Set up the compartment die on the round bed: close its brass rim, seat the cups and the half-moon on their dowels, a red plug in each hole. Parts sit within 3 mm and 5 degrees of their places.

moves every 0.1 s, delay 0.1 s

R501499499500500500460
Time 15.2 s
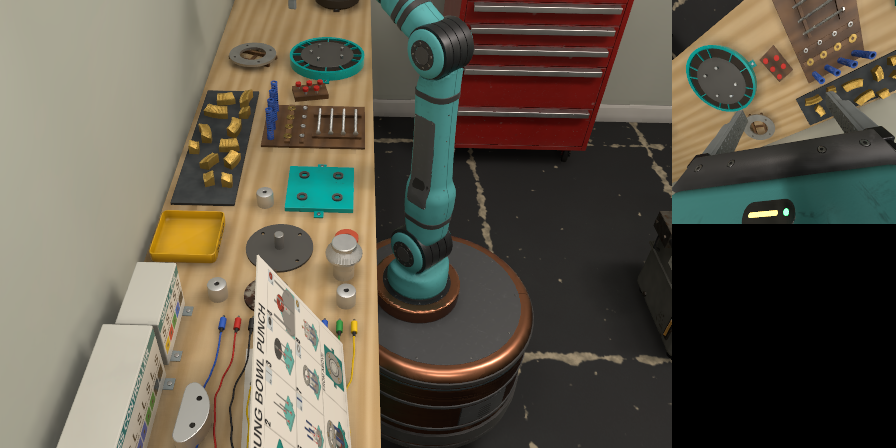C542 R479685688500600500471500404110

R499496495500500500460
R496491490500500500460
R489487476501498500460
R481487459501495500473
R473489443500490500500
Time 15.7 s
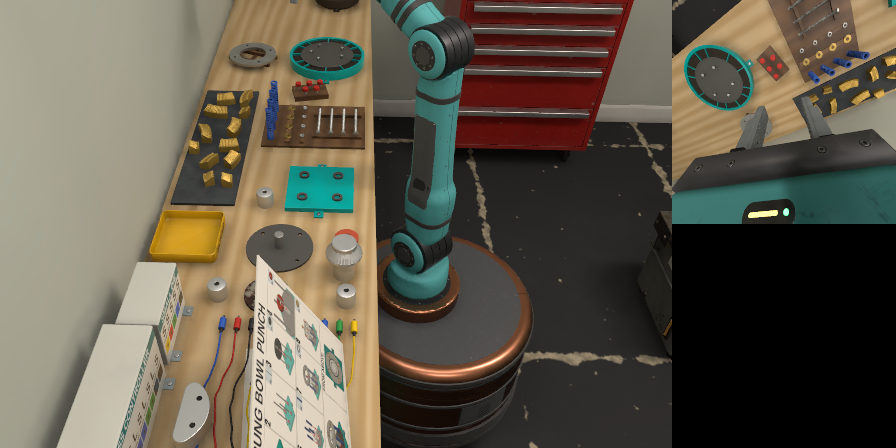C542 R477682684500600500472500404041

R468492433500484500500
R466495429500479501500
R465497427500475501500
R465498427499473501500
R464498427499472500500
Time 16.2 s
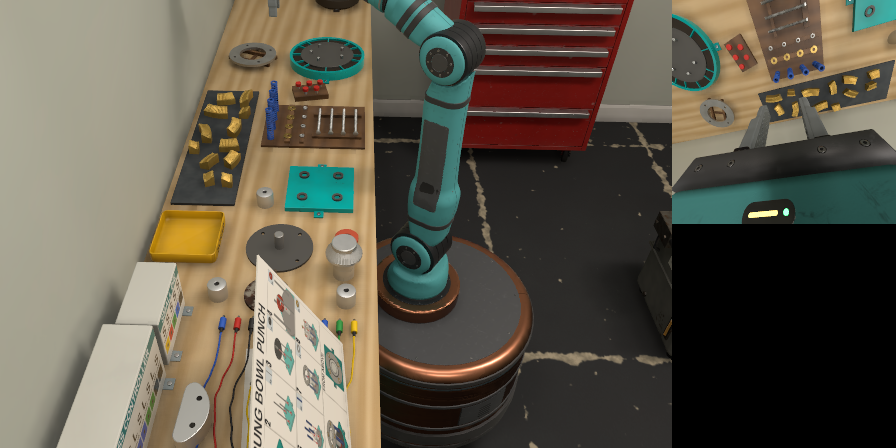C542 R463680655500600501500501400042

R464501427499471500500
R464504427499471500500
R466513430499471500500
R468526434499472500500
R472543443499472501500
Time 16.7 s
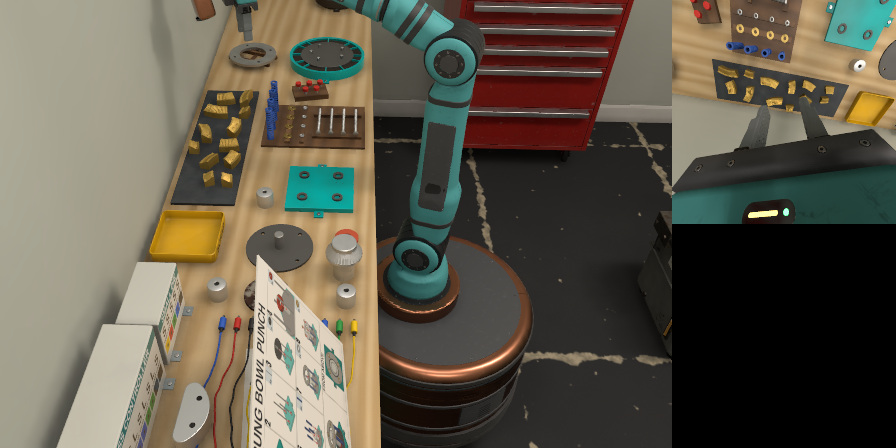C542 R447683623501600501542501409042

R477556452499471501500
R483566462499471501500
R487572471499471500500
R490576479499472500500
R493578484499474500500
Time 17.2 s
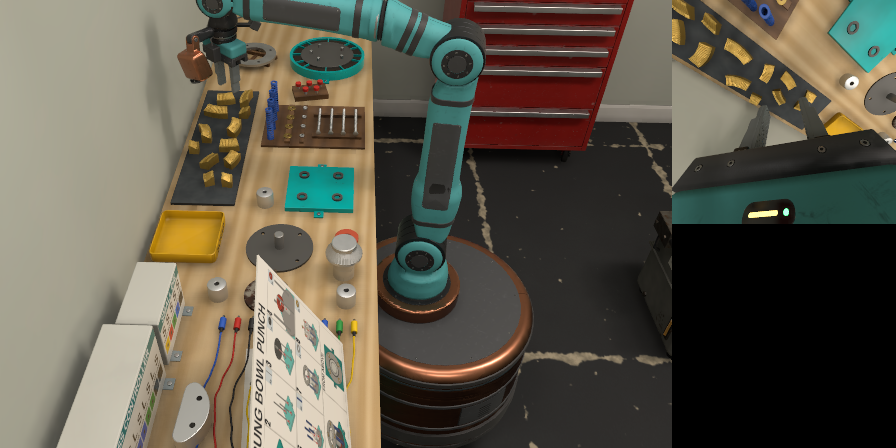C542 R438709605500600501576500435042

R495577489499478500500
R498576492500482501500
R499567496500488501500
R500554497
R500538499
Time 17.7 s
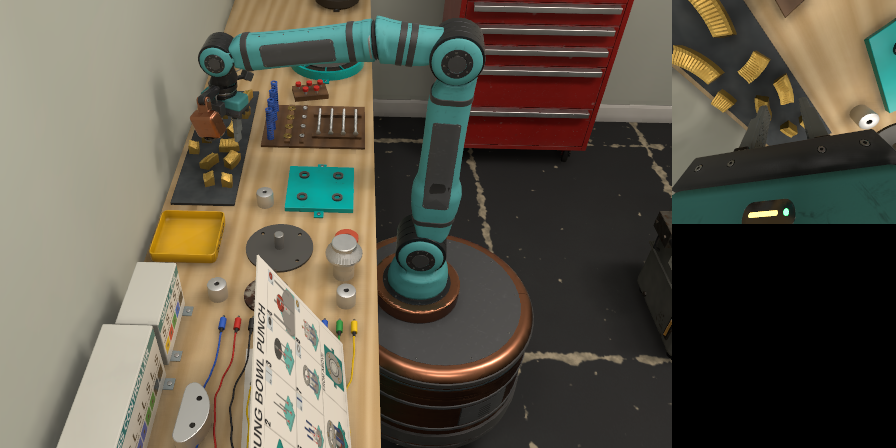C542 R436742601500600501592500460042

R501525499499499500500
R501513500
R501505500
hold
R501499500
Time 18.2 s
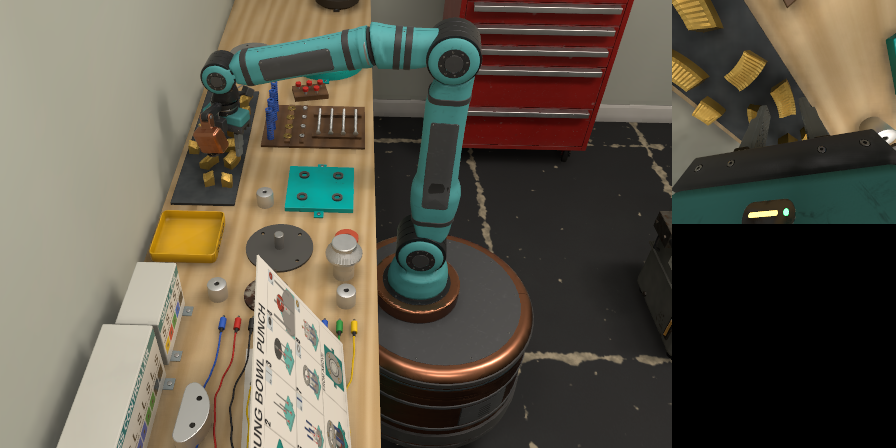C542 R436752600500600500592500461042

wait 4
R502498500
hold
hold
hold
R501500500
R501507500501497500500
R502514500501495500500
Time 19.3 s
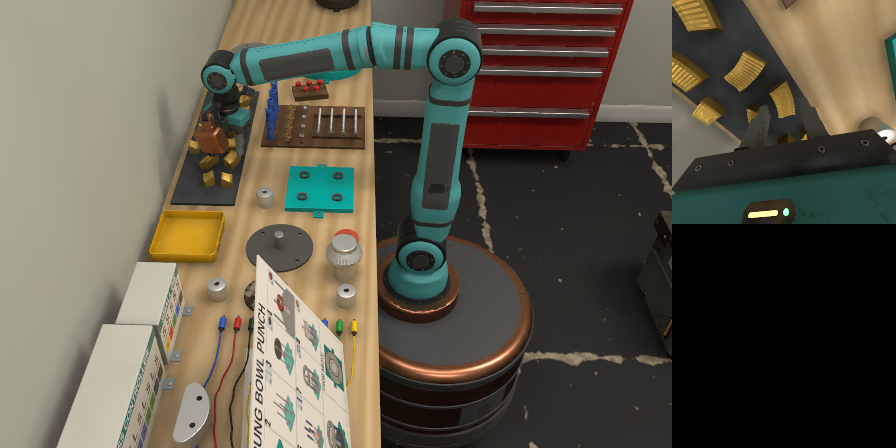C542 R436751601500600500592500461042

R502517499501495500500
R501515500
R501510500
hold
hold
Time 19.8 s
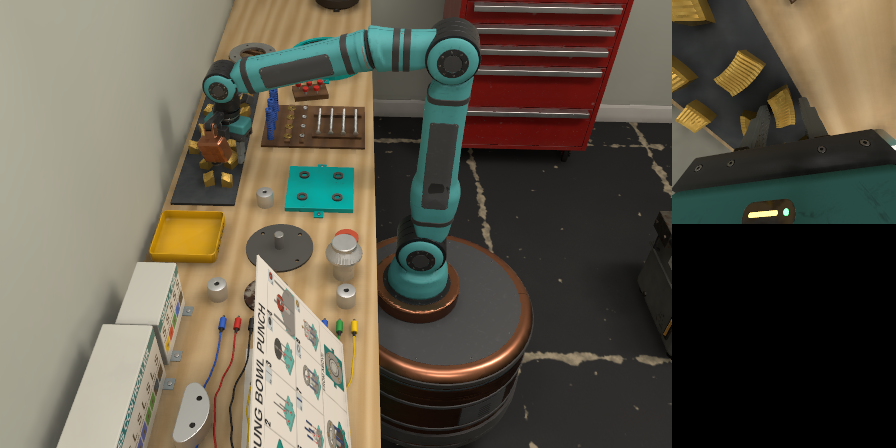C542 R437758600500600501594500466042

hold
R501499500500500500460
R501499500500500500460
R501499500500500500468
hold
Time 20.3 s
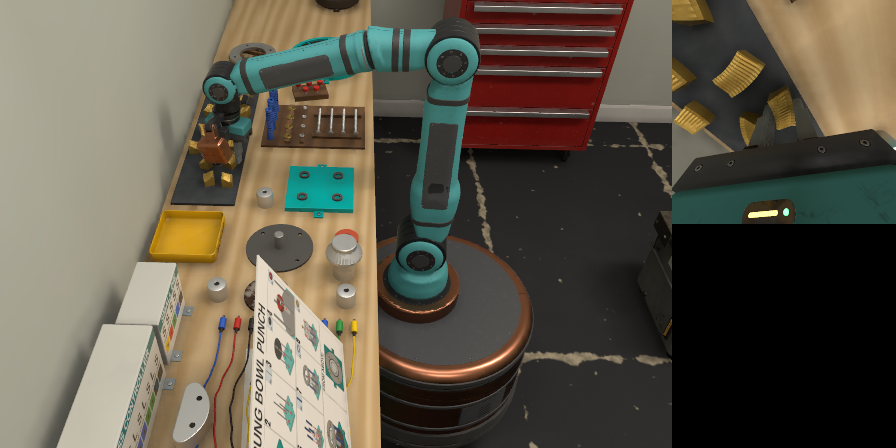C542 R437758600500600501594500466026

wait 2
R501491500
R501482500
R502465501
R503450504500501501500
R509441515500503501500
R516439527500506500500
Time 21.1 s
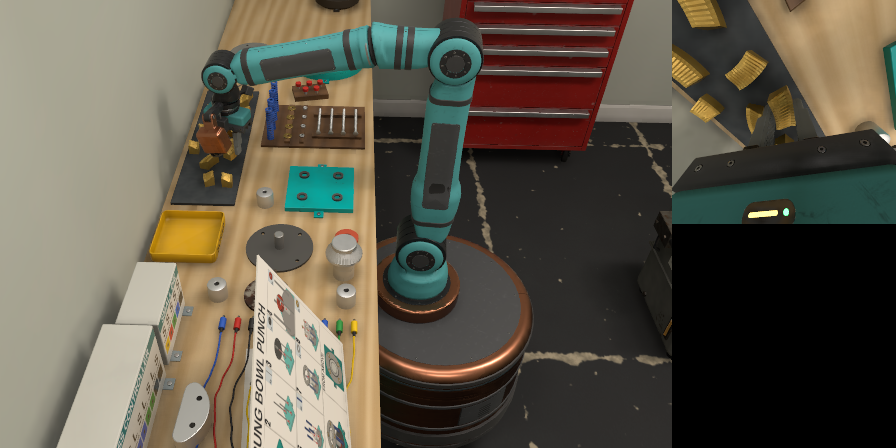C542 R437748601500600501594500466026

R525449542500509500500
R531461553500512500500
R535475560500514500500
R538485564500516500500
R539492565501517499500
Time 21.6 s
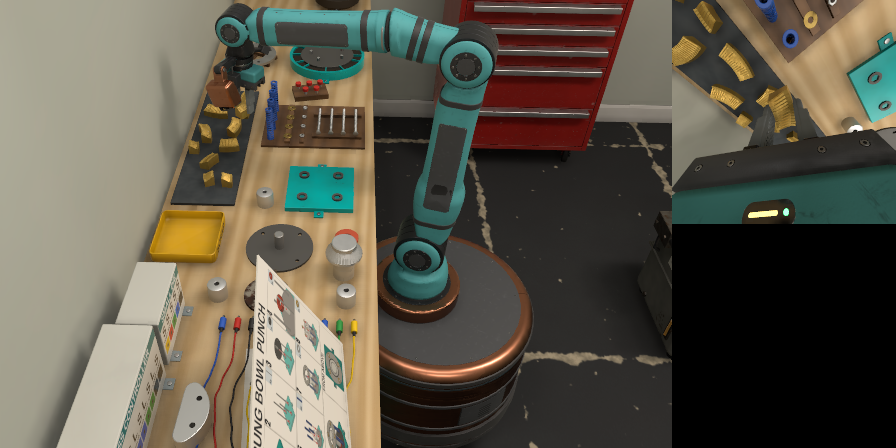C542 R447728619499600500588501453026

R539497566501518499500
R538499566501518499500
R539499566501517500500
R539499566501517500500
R539499566501517500500
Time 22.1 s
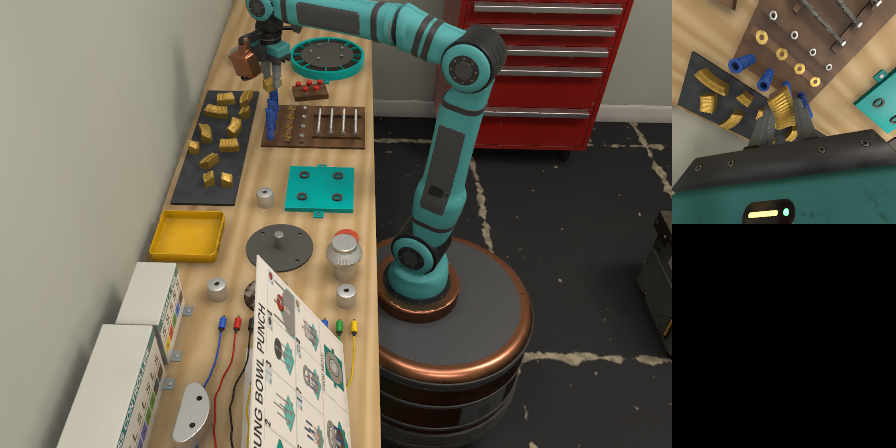C542 R463726648500600500573500432026

R539499567501517500500
R539500567501517500500
R539500567500517499500
R539500566500517499500
R538501566501518499500
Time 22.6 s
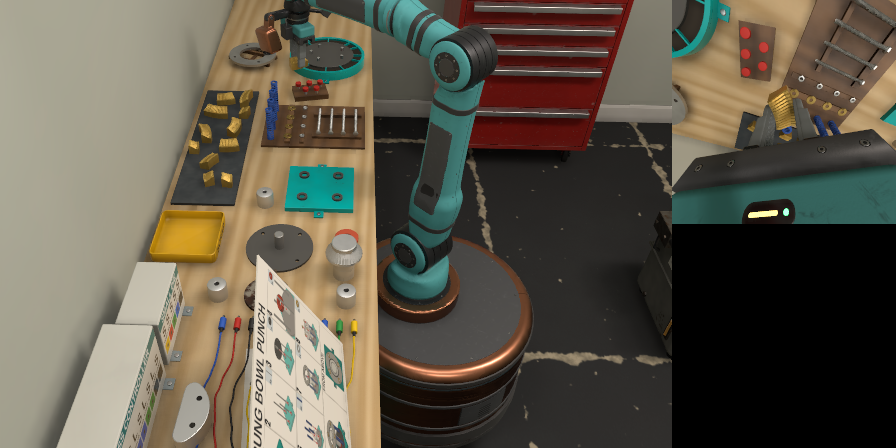C542 R479726677499600500553500415026

R539503566501517500500
R538508565501516500500
R537515563501514500500
R533526556501511499500
R528535547501508499500
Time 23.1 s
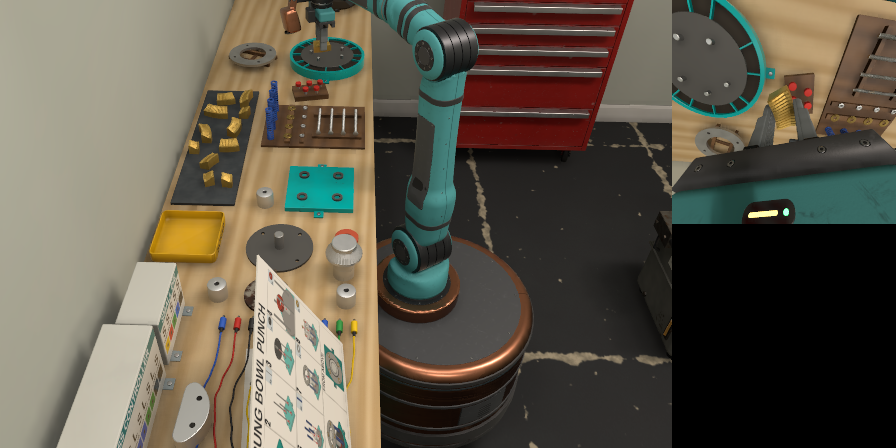C542 R495729706499600500531500405026

R520538532
R512535518
R505527507
R502517502
R501508500
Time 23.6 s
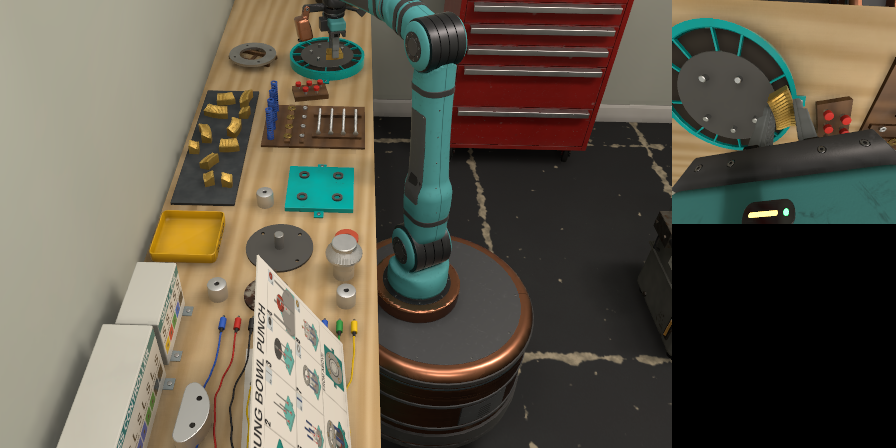C542 R503744720500600501524501403026

R501503500
hold
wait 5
R500497498
hold
hold
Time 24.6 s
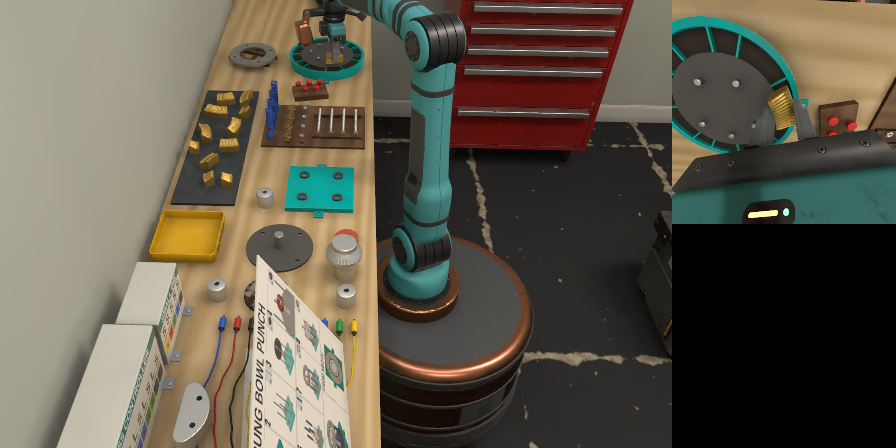C542 R503747721500600501524501403026

hold
R501504499499501500500
R502510499
R502514499
R501514499
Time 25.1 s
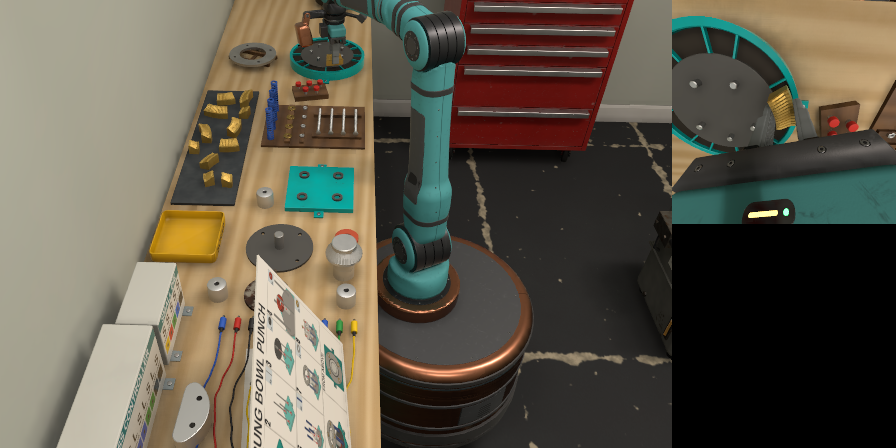C542 R503749720500600500523500403026

R501513499
R500511499
R501507499
hold
hold
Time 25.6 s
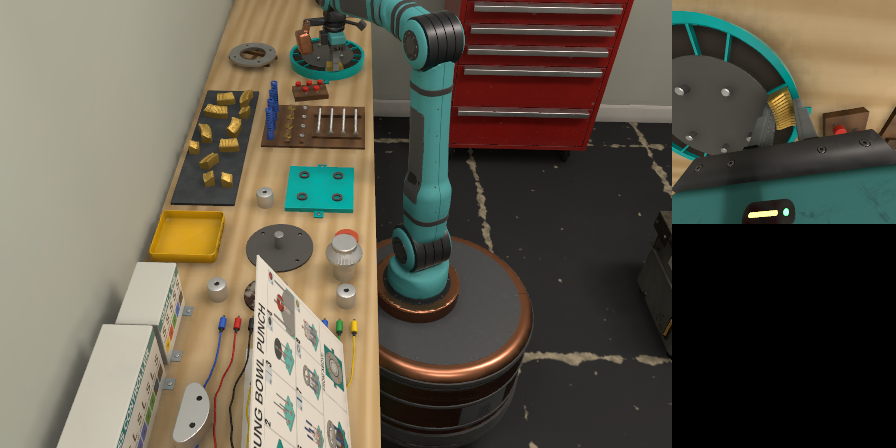C542 R503755721500600500523500403026

hold
R501499498500500500513
hold
hold
R500499499
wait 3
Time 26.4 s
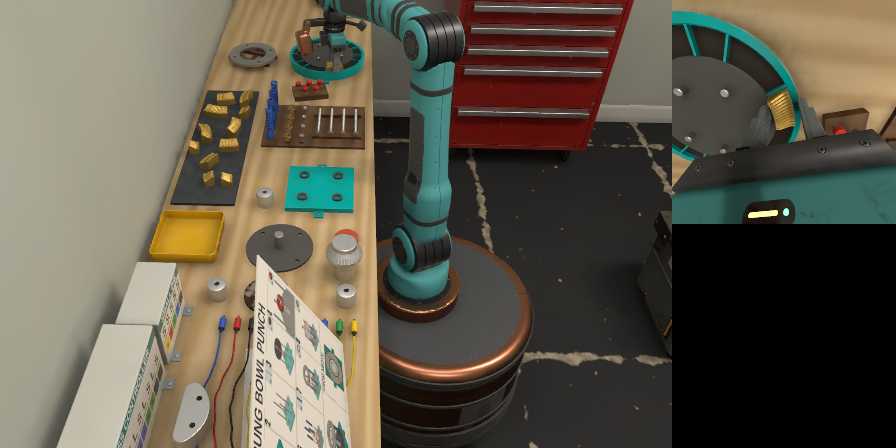C542 R503755720500600500523500403039

R501491499
R500481499
R499463496
R496449492
R488441480500501501500
R479441468500501501503
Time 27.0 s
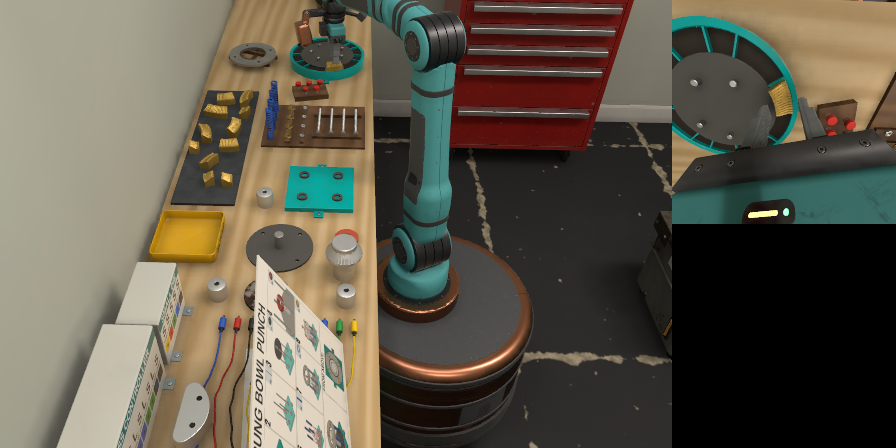C542 R503745719500600500523500403039

R470451454500502501500
R464464445500502502500
R459478438499502504500
R457488435499502505500
R455495434499502506500
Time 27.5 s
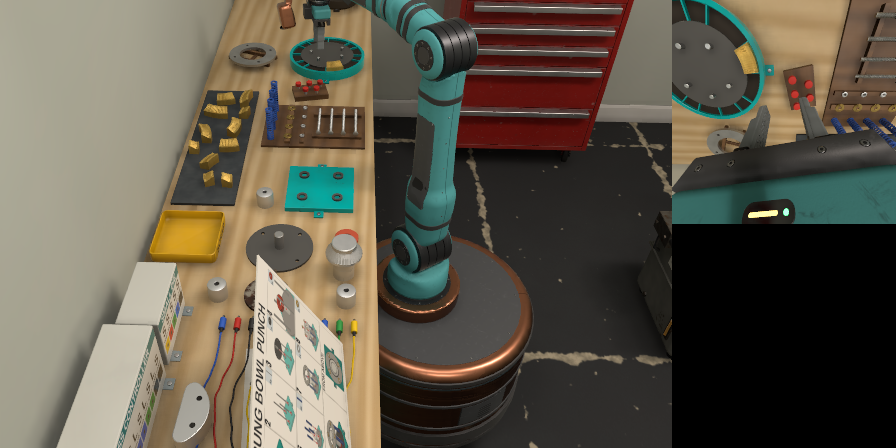C542 R490725700498600500521500402042

R455498434498502506500
R455499434498502506500
R455499434498502506500
R455500434499502506500
R455500434499502506500
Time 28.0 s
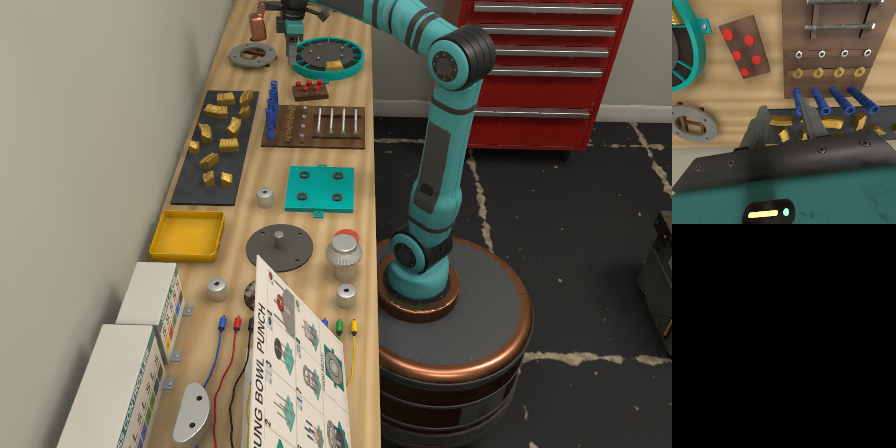C542 R470724672490599498518500402042

R455500434499502505500
R455500434499502503500
R456503435499502502500
R456508435499502501500
R458518437499502501500
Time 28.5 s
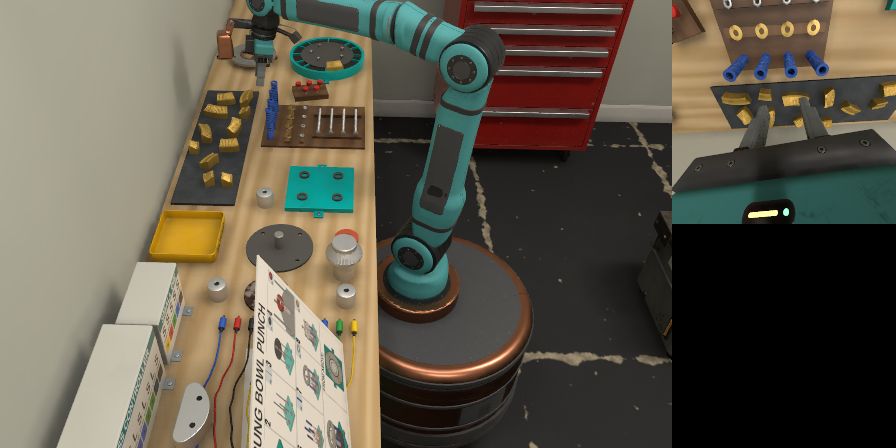C542 R451724643485599499515501401042

R461528441499502501500
R467541451
R475550462
R484550476
R492544487
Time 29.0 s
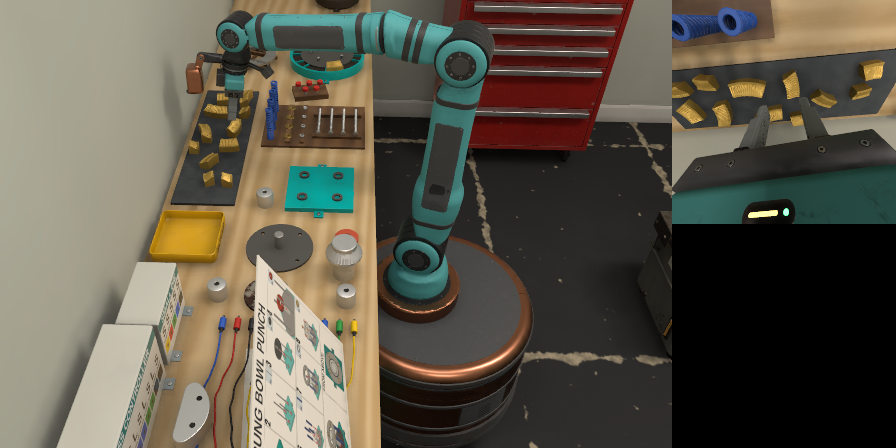C542 R435737619484599499512501401042

R497531494
R499519498
R500509499500501500500
hold
hold
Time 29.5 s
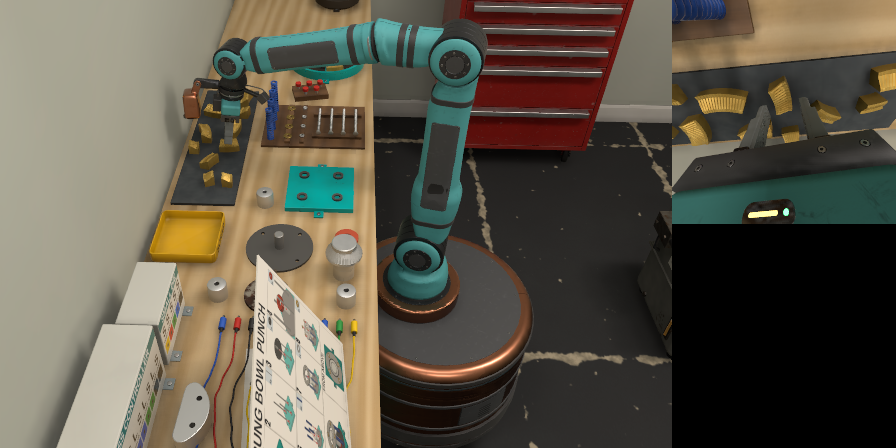C542 R432751616484599498512500401042

hold
hold
hold
R501500500
R502500501
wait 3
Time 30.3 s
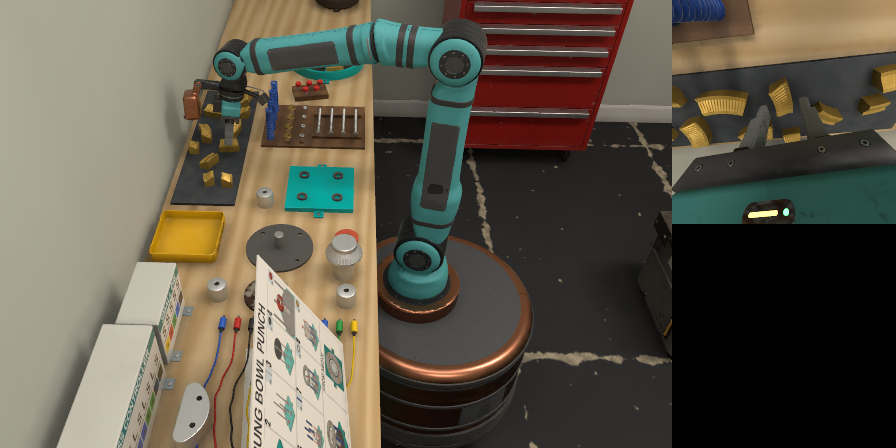C542 R432751616484599498511500401042

R500506500500499500500
R500514500
R500518500
R500515500
R501509500
hold
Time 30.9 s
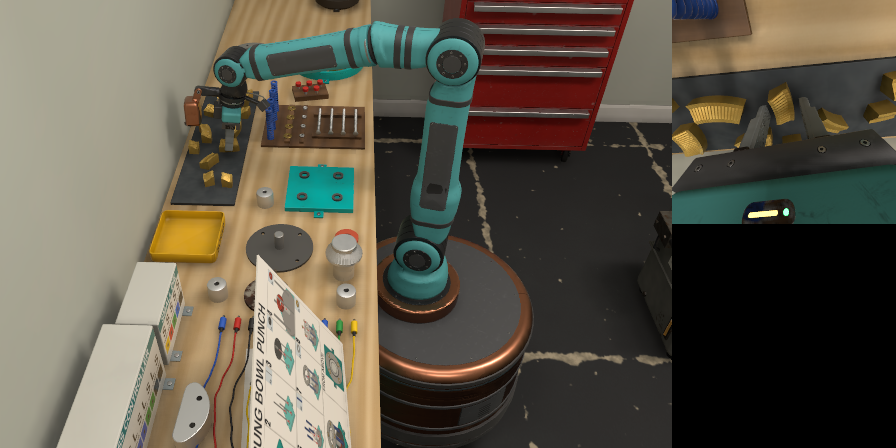C542 R432757616484599498512500401042

hold
hold
R500499500500500500460
R500499500500500500460
R501499500500500500461
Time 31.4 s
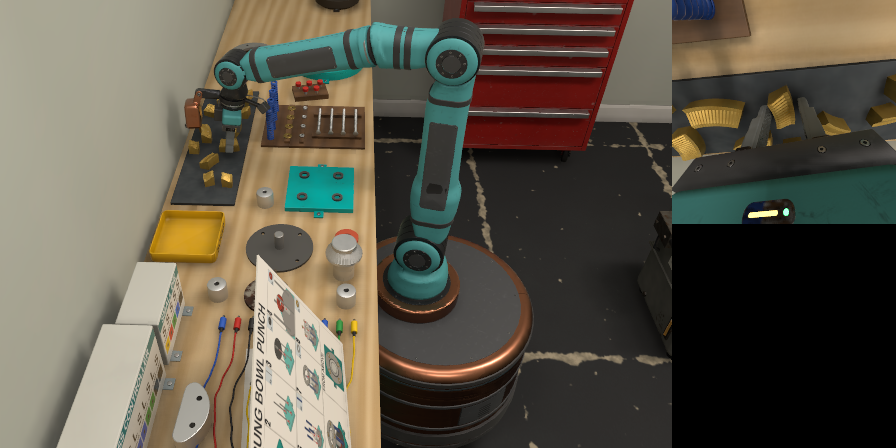C542 R432758616484599498512500401028

hold
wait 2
R501491500
R501482500
R501464501
R503448505500502500500
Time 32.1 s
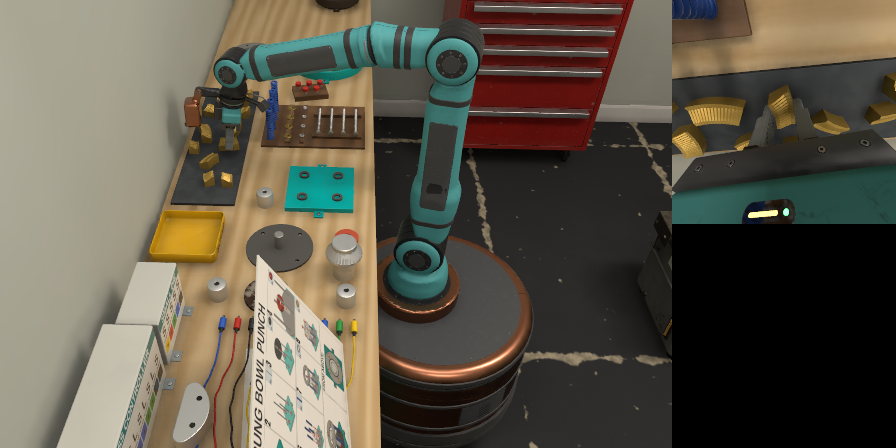C542 R432756616485599498512500401026

R507438518500505500500
R512438532500510500500
R517449549500516500500
R521462561500521500500
R523476569500525500500
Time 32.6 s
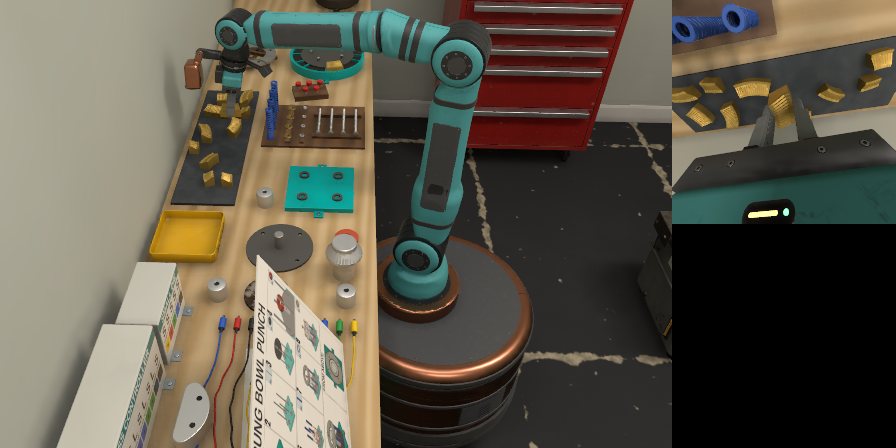C542 R435733626484599499502500400026

R525486572501526500500
R526494574501527500500
R526497575501527500500
R527499575501528500500
R526499575501528499500
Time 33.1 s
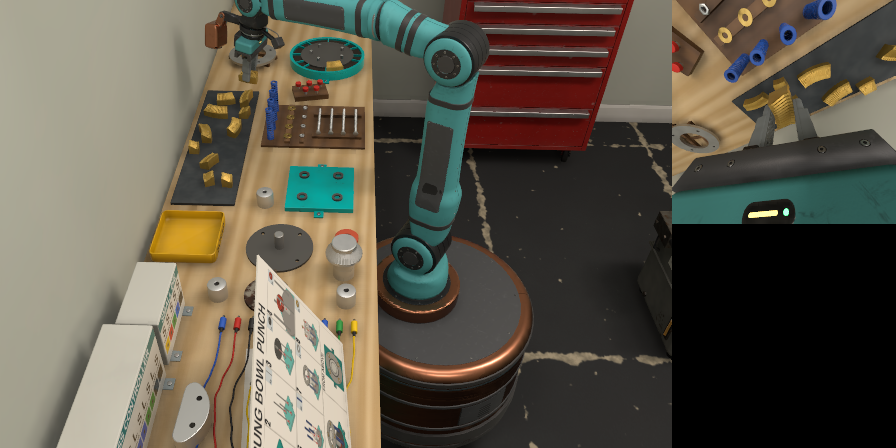C542 R445726657485599505463499407026

R526499574501528499500
R526499574501527499500
R527500574501527500500
R527500574501527500500
R527501574501528500500
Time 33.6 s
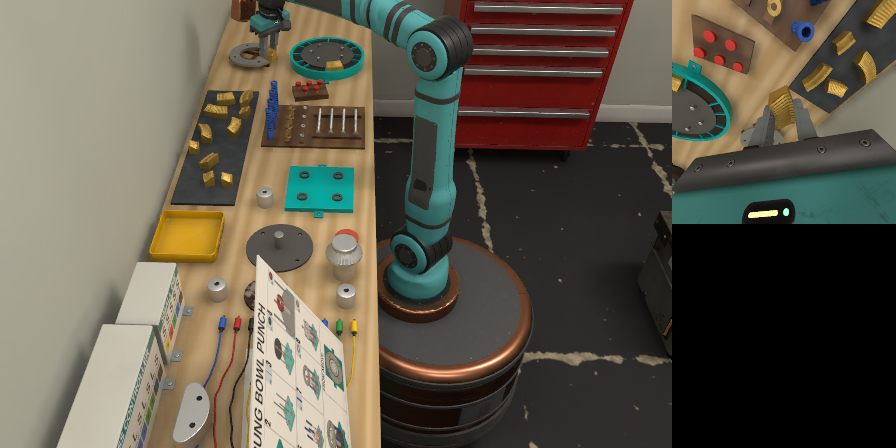C542 R456726690489599510429499430026

R527502574501527499500
R526507573501526499500
R525514571501524499500
R523526564501519500500
R519535554501514500500
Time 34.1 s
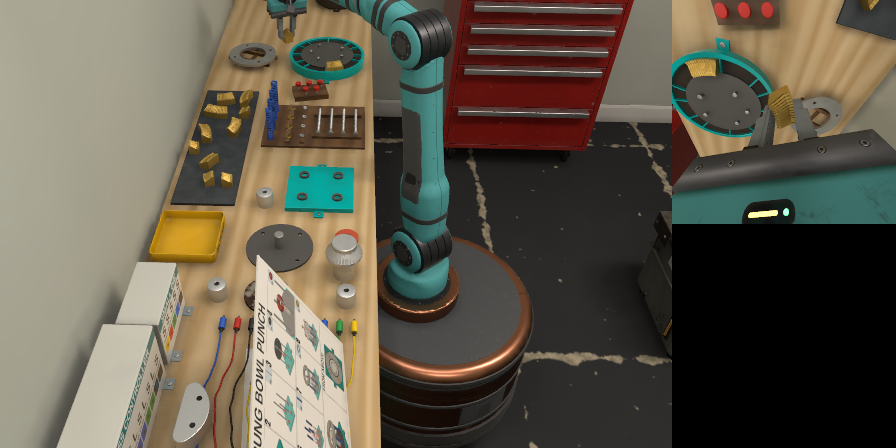C542 R467729723494599514407499464026

R514538537501508500500
R508536521
R504527509
R502518503
R501509500
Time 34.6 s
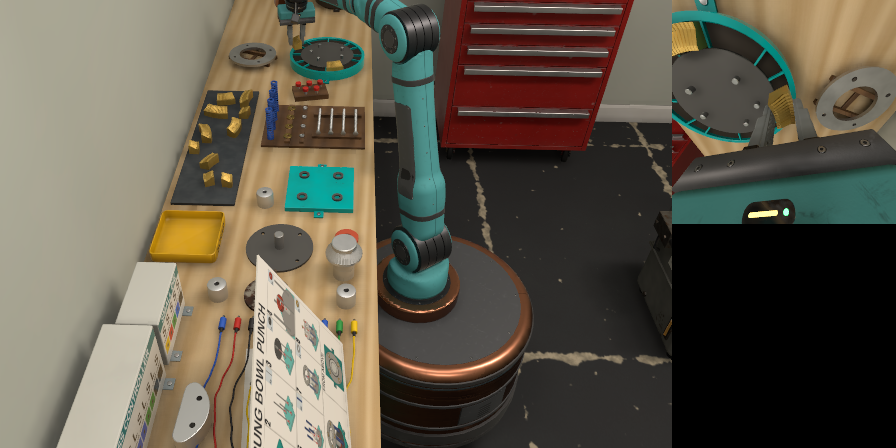C542 R472744739496599515403500476026

hold
hold
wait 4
R501497498
hold
R500497498
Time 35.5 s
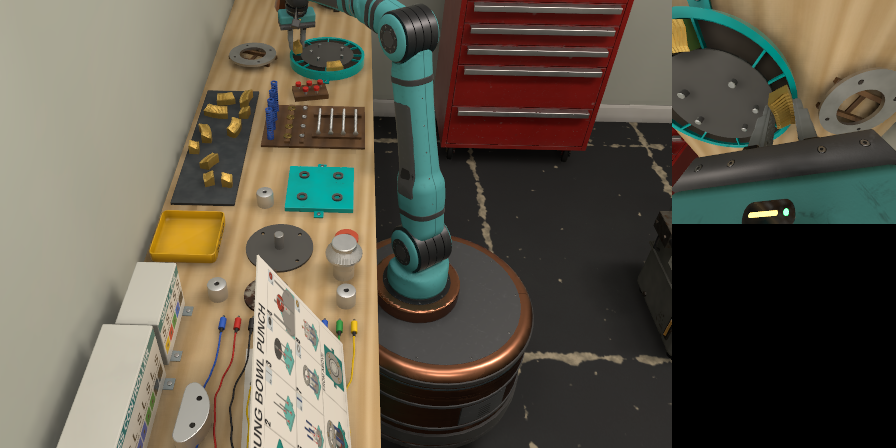C542 R473747739496599515403500476026

hold
hold
hold
R502503499500501500500
R503509500
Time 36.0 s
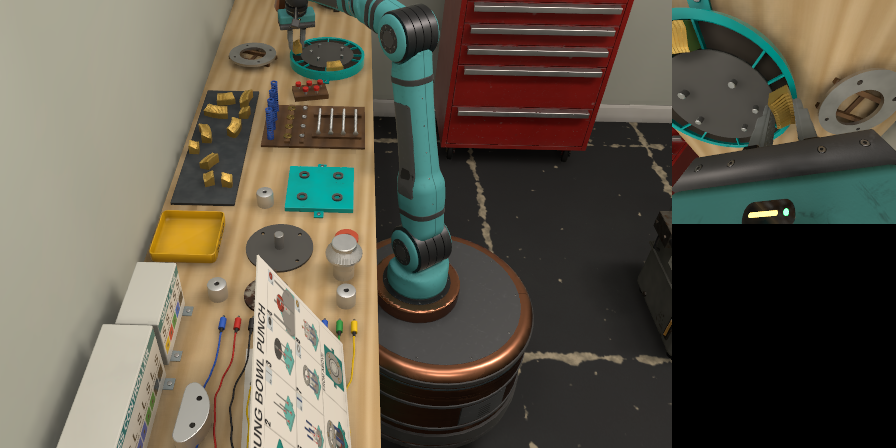C542 R472747739496599515403500476026

R503513500
R502514499
R501513499
R500511499
R500507499
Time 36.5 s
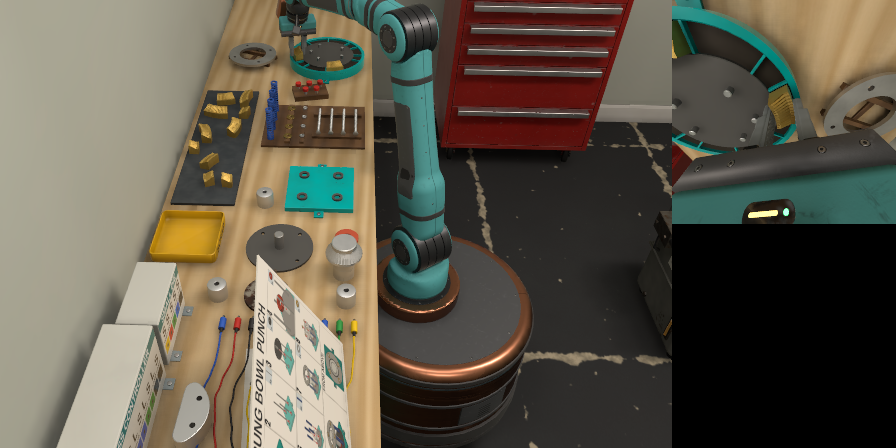C542 R473753739496599515403500476026

hold
hold
hold
R501499499500500499513
hold
hold
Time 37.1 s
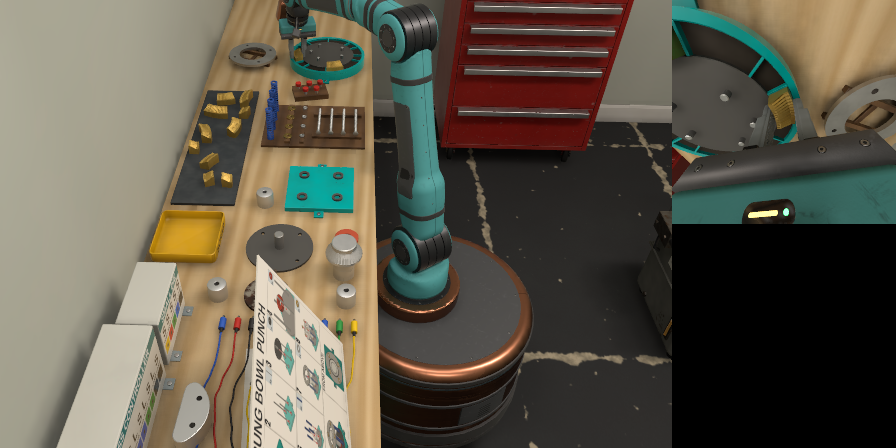C542 R473755739496599515403500476036

hold
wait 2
R500491499
R500480498
R499462496500501501500
R497448490500502500500
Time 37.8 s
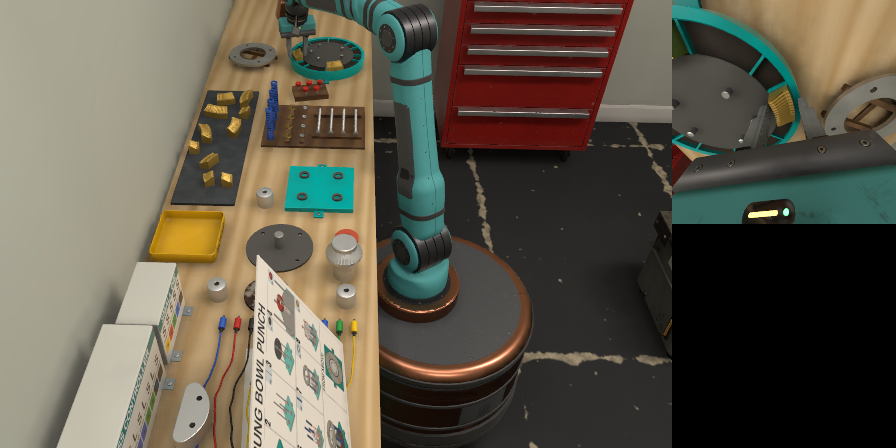C542 R473752739497599515403501476039

R491439478500504500500
R485440463500507499505
R478452447498509498500
R474465436495511496500
R471479430493511494500
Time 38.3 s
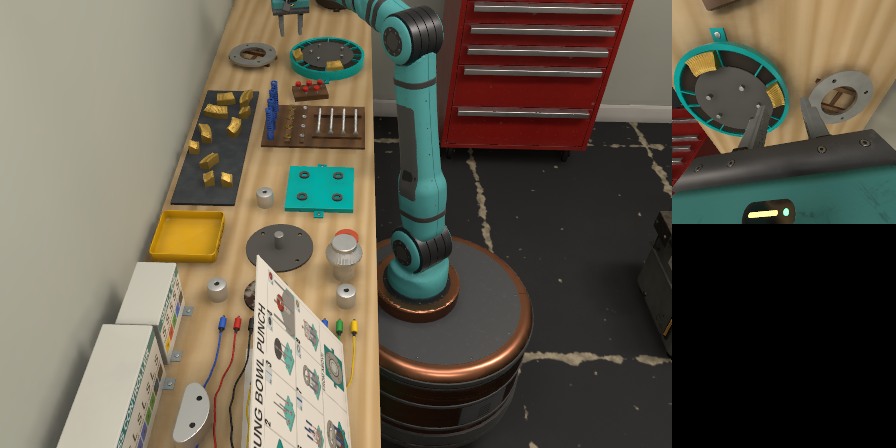C542 R468729728499599515401501484044

R470489427492512493500
R469495425492512493500
R469498424492512494500
R468501424494512496500
R468506426495512498500
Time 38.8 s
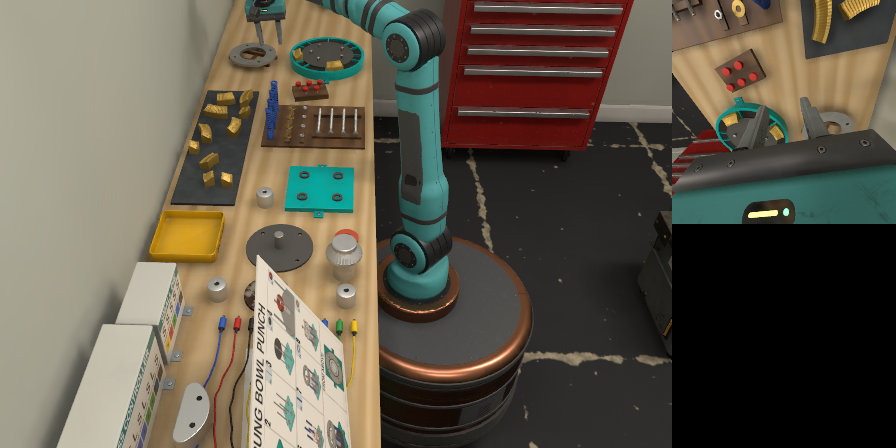C542 R455724697510599504400510501044

R469515428497512499500
R470525432498511500500
R474539442499509500500
R479549454499507500500
R487551470499505500500
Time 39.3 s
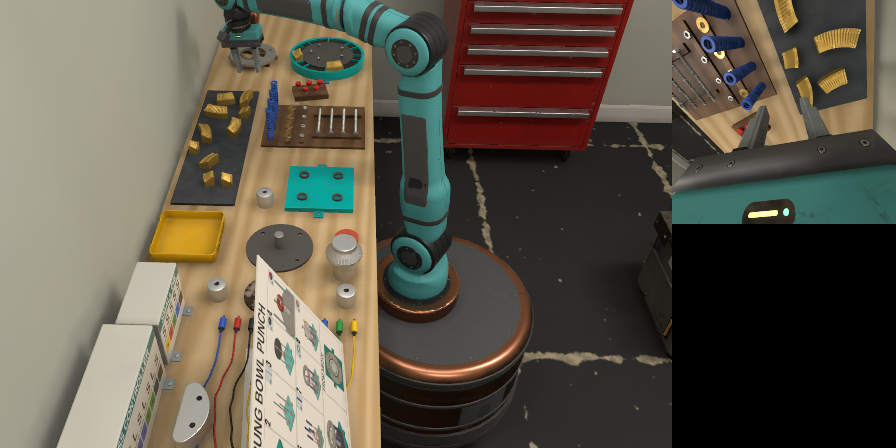C542 R442732666512599498402512518044

R493544483
R498531492
R500520497
R500510499
hold
